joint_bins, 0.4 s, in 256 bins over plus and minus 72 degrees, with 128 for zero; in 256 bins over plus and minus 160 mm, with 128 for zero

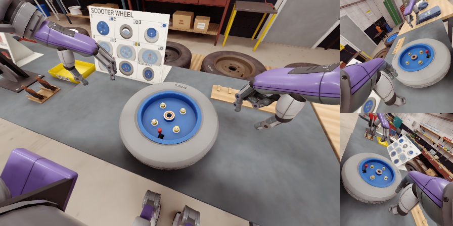R joints 146 64 -93 142 92 -61 31, 374 -98 199, 0 0 -100, 64 77 0, 24, tips 15 20 125, 15 74 125, 7 44 74, -10 40 66. L joints 150 99 -96 125 112 -75 -22, 373 317 197, 0 0 -100, -64 76 0, 60, tips 15 -9 124, 21 -85 125, 4 -84 125, -12 -85 122. Torso joints 342. Base. Head 19 55. Camera 179 24 411, 55 19 -81, 33 -94 0

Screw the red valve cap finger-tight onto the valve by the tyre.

done
